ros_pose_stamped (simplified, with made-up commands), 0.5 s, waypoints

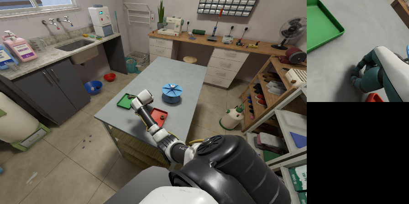R 547 -367 855, 0 0 -100, 74 -67 0, 3, tips 16 35 124, 16 61 125, 6 44 70, -10 40 61, -21 40 55. Base. Head -38 45. Camera 63 -54 1493, 55 -43 -72, -61 -79 1
pose: {position: {x: 0.5473, y: -0.3668, z: 0.8555}, orientation: {x: -0.915, y: -0.404, z: 0.002, w: 0.001}}
gripper: {position: 0.0028}
thumb: {thumb_x: 0.0156, thumb_y: 0.0345, thumb_z: 0.1236}
index: {index_x: 0.0159, index_y: 0.0606, index_z: 0.1252}
middle: {middle_x: 0.0064, middle_y: 0.0440, middle_z: 0.0696}
ring: {ring_x: -0.0095, ring_y: 0.0401, ring_z: 0.0614}
little: {little_x: -0.0208, little_y: 0.0402, little_z: 0.0554}
base: {forward: 0.0000, left: 0.0000, turn_left: 0.000}
head: {pan: -0.662, tilt: 0.787}

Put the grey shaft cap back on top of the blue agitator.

pose: {position: {x: 0.5437, y: -0.3874, z: 0.9137}, orientation: {x: -0.915, y: -0.404, z: 0.001, w: 0.001}}
gripper: {position: 0.0000}
thumb: {thumb_x: 0.0163, thumb_y: 0.0444, thumb_z: 0.1204}
index: {index_x: 0.0175, index_y: 0.0497, index_z: 0.1219}
middle: {middle_x: 0.0065, middle_y: 0.0441, middle_z: 0.0646}
ring: {ring_x: -0.0099, ring_y: 0.0405, ring_z: 0.0572}
little: {little_x: -0.0211, little_y: 0.0411, little_z: 0.0520}
base: {forward: 0.0000, left: 0.0002, turn_left: 0.000}
head: {pan: -0.660, tilt: 0.787}
